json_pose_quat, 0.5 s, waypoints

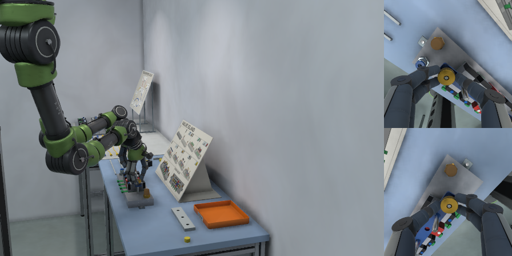R 431 189 892, 0 0 -100, -77 -64 0, 23, tips 0 -20 146, 12 20 147, -12 20 147. L 430 405 892, 0 0 -100, 58 -81 0, 24, tips 0 20 145, 12 -22 146, -12 -20 146. Base. Camera 168 -1431 1453, 29 94 -21, 96 -29 0
{"right": {"position": [0.431, 0.189, 0.892], "rotation": [0.000, 0.905, -0.425, -0.002], "gripper": 0.023, "thumb": [0.000, -0.020, 0.146], "index": [0.012, 0.020, 0.147], "middle": [-0.012, 0.020, 0.147]}, "left": {"position": [0.430, 0.405, 0.892], "rotation": [0.000, 0.952, 0.305, -0.002], "gripper": 0.024, "thumb": [0.000, 0.020, 0.145], "index": [0.012, -0.022, 0.146], "middle": [-0.012, -0.020, 0.146]}, "base": [0.000, 0.000, 0.000]}

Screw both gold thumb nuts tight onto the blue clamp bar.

{"right": {"position": [0.431, 0.186, 0.892], "rotation": [0.002, 0.663, -0.749, -0.001], "gripper": 0.006, "thumb": [0.000, -0.008, 0.141], "index": [0.012, 0.011, 0.143], "middle": [-0.012, 0.012, 0.144]}, "left": {"position": [0.430, 0.408, 0.892], "rotation": [-0.001, 0.680, 0.733, -0.001], "gripper": 0.030, "thumb": [0.000, 0.024, 0.145], "index": [0.012, -0.023, 0.146], "middle": [-0.012, -0.023, 0.146]}}
